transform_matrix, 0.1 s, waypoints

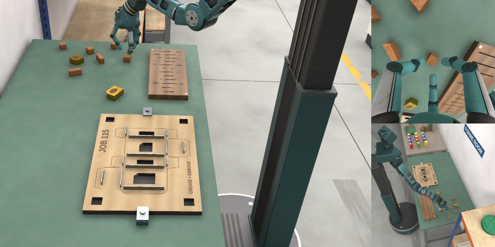R 483 -359 60, 1 0 -100, -97 22 -1, 41, tips 0 -29 152, 25 14 153, -25 14 152. Base. Camera 375 1215 853, -7 -80 -59, -100 4 6
matrix: -0.222 -0.975 0.005 0.483 -0.975 0.222 0.000 -0.359 -0.001 -0.005 -1.000 0.060; gripper: 0.041; thumb: 0.000 -0.029 0.152; index: 0.025 0.014 0.153; middle: -0.025 0.014 0.152
base: 0.000 0.000 0.000

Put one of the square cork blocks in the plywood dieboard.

matrix: -0.225 -0.974 0.005 0.484 -0.974 0.225 -0.004 -0.359 0.003 -0.005 -1.000 0.060; index: 0.025 0.015 0.153; middle: -0.025 0.015 0.152
